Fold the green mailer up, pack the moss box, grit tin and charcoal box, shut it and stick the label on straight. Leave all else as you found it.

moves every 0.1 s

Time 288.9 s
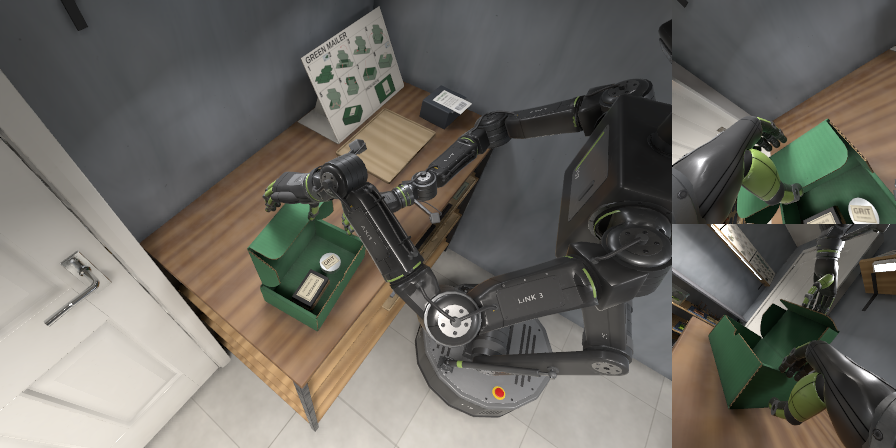C554 R516710396438572470435431469041t515519624i521575625m504574625r488575622l473577609e617684469 L481664383491599506586510451065t515494624i521413625m504414625r488413622l473411609e549651314

L500515500498499497500
Ri499474493 L500512501499500498500t500489500i500512500m500512500r500512500l500511500e500500500
L502507500
Rm500504502 L503502499500500500500i500505500m500499500r500499500l500508499
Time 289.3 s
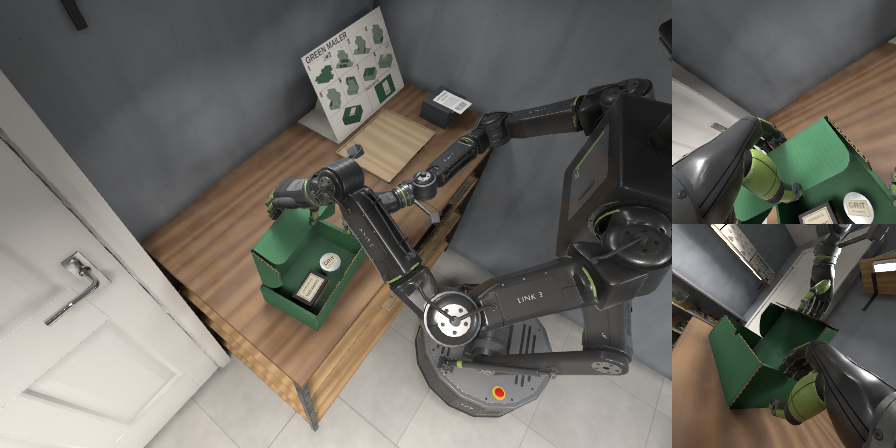C554 R516710396438572470435431469041t515519624i521575625m504574625r488575622l473577609e617684469 L481668383494600504587508451058t515494625i521421626m504421625r488420622l473422609e549651314

L504501498t501495500m500499500r500501499
Ri498474493 Lt501487499i500503499m500501499
L501501500t501481498i500510499m500506499r500503500
Lt501479498m500506499
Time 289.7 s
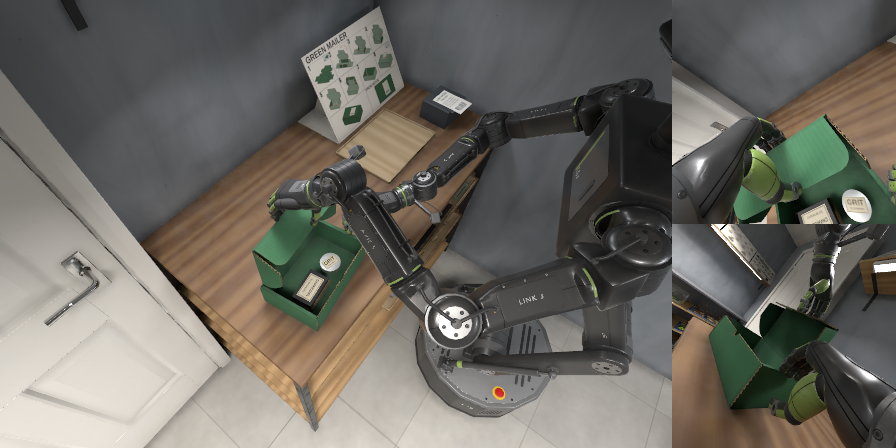C554 R516710395438572470435431469041t515519624i519575625m503574626r488575622l473577609e617684469 L482669383494600504587507451057t515492624i521420625m504419625r488418622l473423609e549651313

Lt502478497i500511499m500507499l500501500
hold
L501501500t502477497
L503501499l500501500
Ri501474493m501505501 L504501499
Rm502505501 L504501499
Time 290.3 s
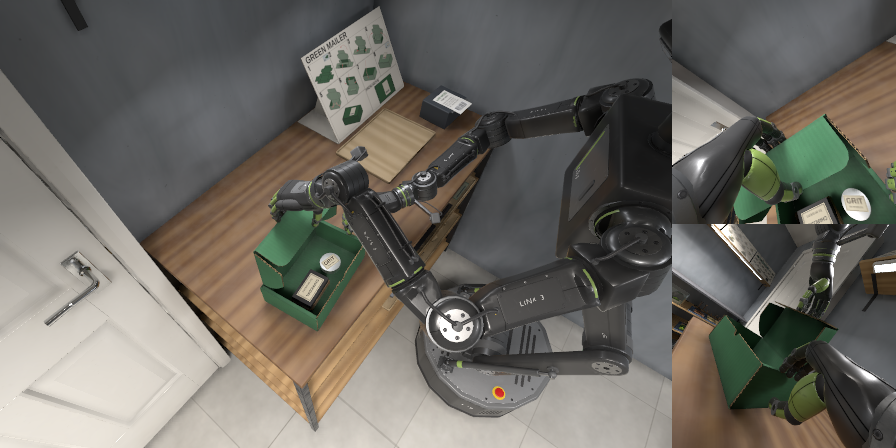C554 R516710396437572470435431469041t515519624i520575625m504575626r488575622l473577609e617684469 L483669382493600504587508451057t515492624i521420625m504419625r488418622l473423609e550652312

L506504497
L511507495500500501500
L515511493501500501500
L516513492501500500500
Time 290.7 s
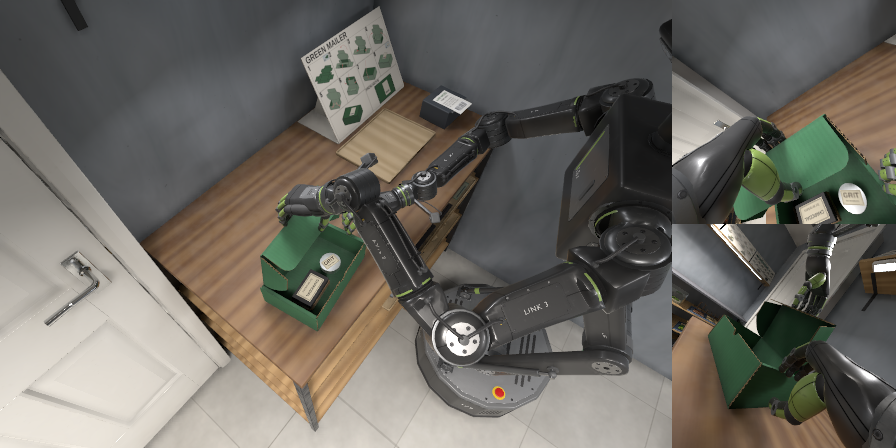C554 R516710396437572470435431469041t515519624i521575625m505575626r488575622l473577609e617684469 L487670379490599506586512451058t515492624i521420625m504419625r487418622l473424609e552654307

Rm500504501 L516516492501500500500
L515520493501500500500
Rm499503501 L514523494501501500500
Rm499503500 L514526494501501500500
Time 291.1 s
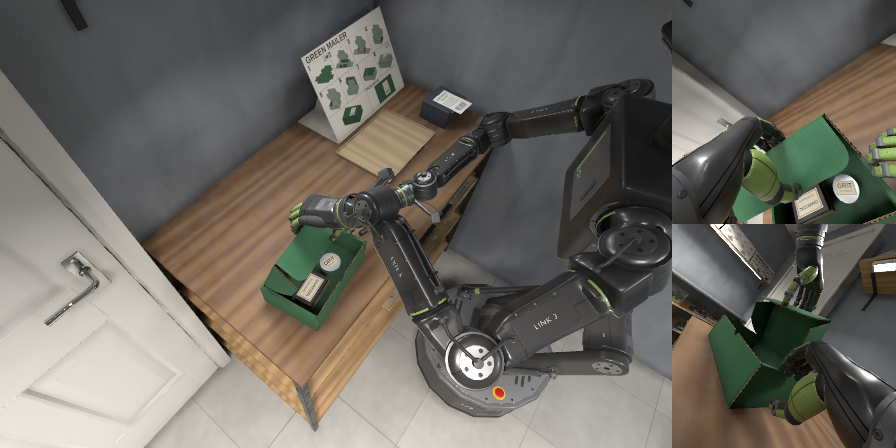C554 R516710396437572470435431469041t515519624i521575625m504575626r488575622l473577609e617684469 L493674376485598508585517451059t514493624i521420625m504419625r488419622l473422609e556657299

L512525494501500501500
L511521494502500502500t502480497i500512498m500508499r500503499l500502500
L512519494503500504500t500494499i500509499m500506500
Rm500499500 L512520494503500505500t499501501i500504501m500503501r500501500
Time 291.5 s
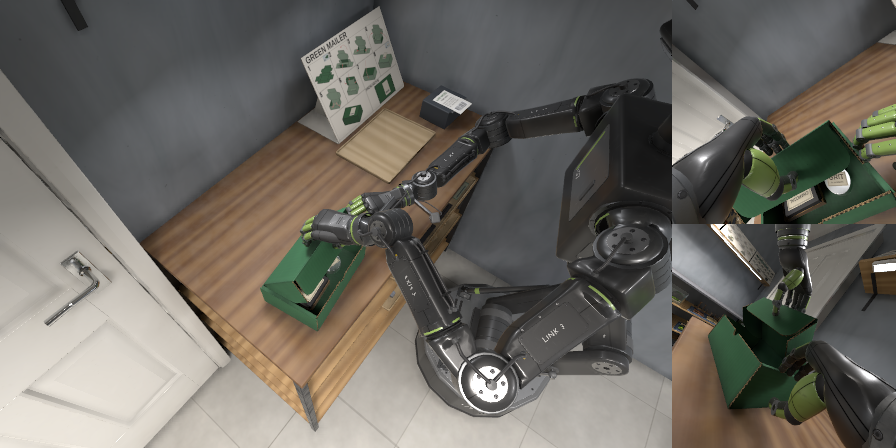C554 R516710396437572470435431469042t515519624i521574625m504578626r488575622l473577609e617684469 L498682373478597512584525452035t515478623i521429624m504428624r488422621l473425609e562661291

Ri499474493m500497500 L510521495503500505500i500500501m500500501
L508521496503500506500t501498500i500498500m500497500r500499500
L507519496504500506500t501498499i500496499m500495499r500497500l500497500
L506518497504500506500r500499500
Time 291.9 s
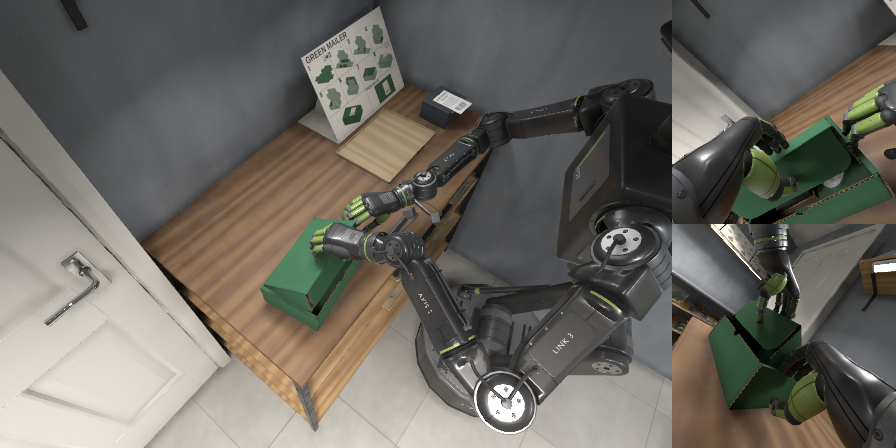C554 R516710396437572470435431469041t515519624i520574625m504575626r488575622l473577609e617684469 L502690371470594517582535454042t515483624i521426624m504424624r488420621l473423609e569665284

Ri500475493m500498499 L505516498503500507500r500501500
L505514498503500506500m500500501
Rm501498499 L505513498503501504500m500501500r500501500
L505513498502501503500t501495500m500501500
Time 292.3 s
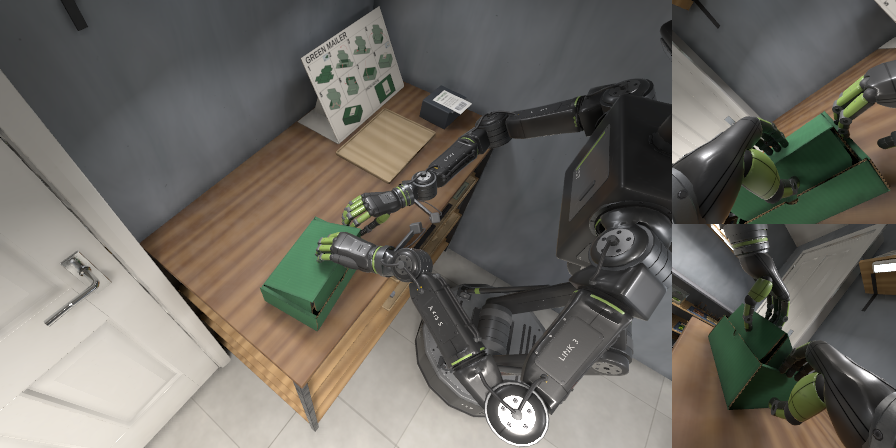C554 R516710396437572470435431469040t515519624i521573625m504575625r488575622l473577609e617684469 L504695370463590522578543455047t515485624i521424624m504422624r488421621l473422609e574667280

L504510499
Ri500476493 Lt501492499
Rm500499500 L500502501t501491498m500504499
R502515501i499476494 Lt501491498
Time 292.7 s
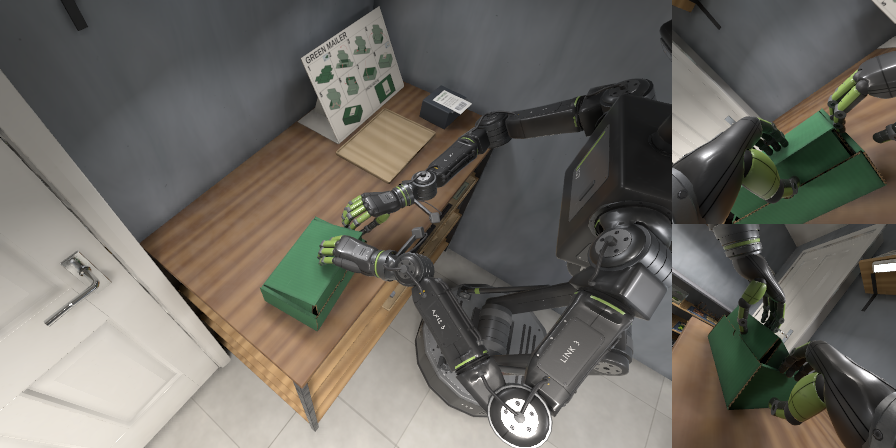C554 R516710396437572470435431469040t515519624i521573625m505575625r488575622l473577609e617684469 L505697370462590522578544456047t515484623i521423624m504421624r488421621l473422609e576668279

Ri499477494 Lt501490498i500502500
Lt501490499m501505500
L501501501t501492499i500500501m501502499r500497500l500497500
Rm499499500 L503502500499500499500
L505503499499500498500t501498500i500496501m500499500r500495500l500495500
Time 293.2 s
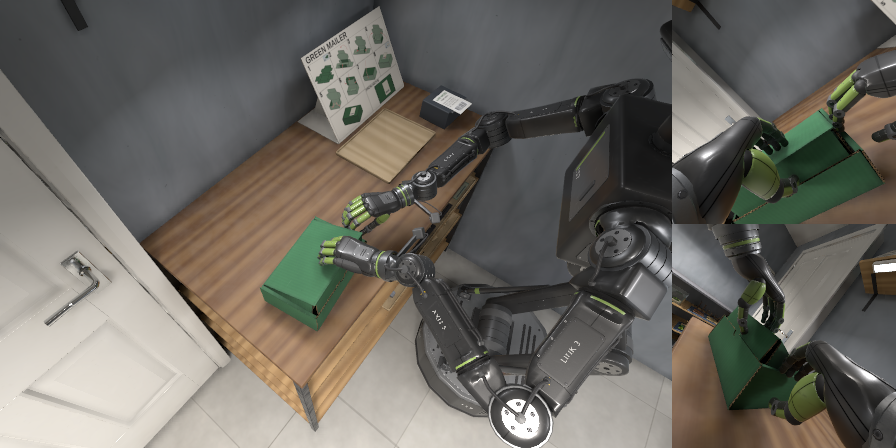C554 R516710396437572470435431469040t515519624i521573625m504575625r488575622l473577609e617684469 L505697369462590522578544455045t516481623i521421625m505421624r488419621l473419609e576668278

L505503498499500498500t501502501i500495500m500498501
Ri500478495m500498501 L505503498498500497500t500511502i500489500m500491501r500492500l500493500
L506505497497500495500t499513501i500490500m500491501
L505507497496499493500t499511500i500495500m500492501
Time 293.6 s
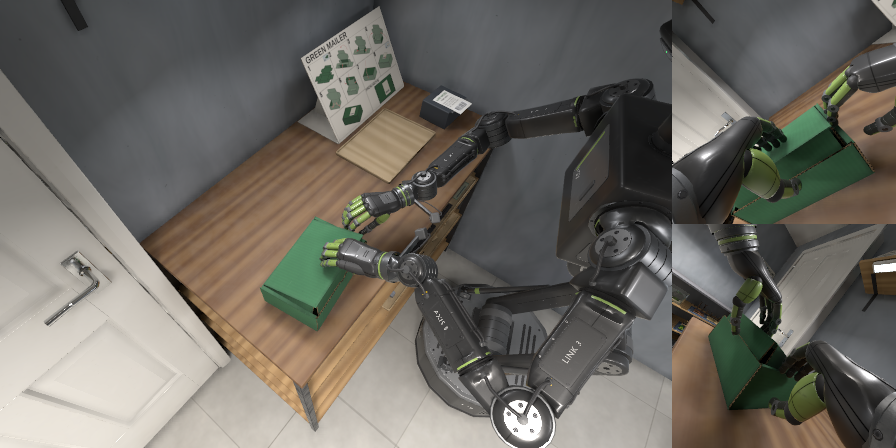C554 R516710396437572470435431469040t515519624i521573625m504575626r488575622l473577609e617684469 L508699368466592519580539454063t516489625i521410626m504412625r488411621l473412609e576667278

L504509497494499490500
R502515501 L503510498494500489500i500502500
Ri500479495 L501509499495500491500
Rm501498500 L501508499496500493500m499502500
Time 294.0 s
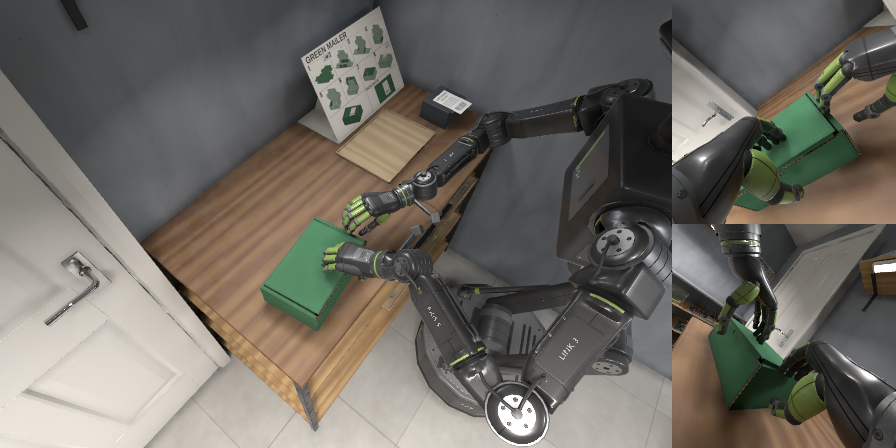C554 R516710396437572470435431469040t515519624i521573626m504575626r488575622l473577609e617684469 L510703367479597512584524452072t515495624i521410626m504406626r488410621l473411609e573666280

Ri500479494 L501508500496500493500m499503500
R503510503 L500503500m499504500
R504502505i499480494m500498499 L501497500m500505500
R504493507 L501491500500499500500m500506500
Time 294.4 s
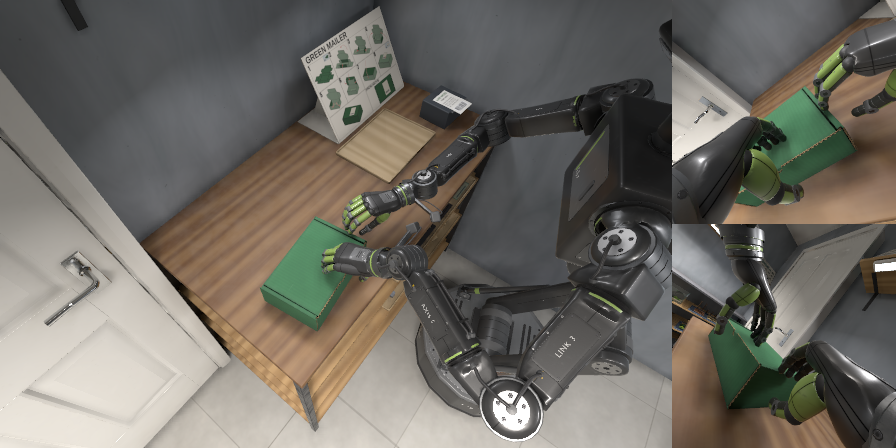C554 R517709396438573470434431469038t515519624i522571625m504573626r488575622l473577609e617682470 L510704367485598509585517451071t515495624i521411626m504407625r488410621l473411609e572666281

R505485509i499483495m500501500 L501485500501499502500
R512475511i500499500 L507479498503500506500m500501500
R523466515i500515504e505472530 L515473494505500509500m500499500
R531463518i500518505e510470534 L522470489507500512500
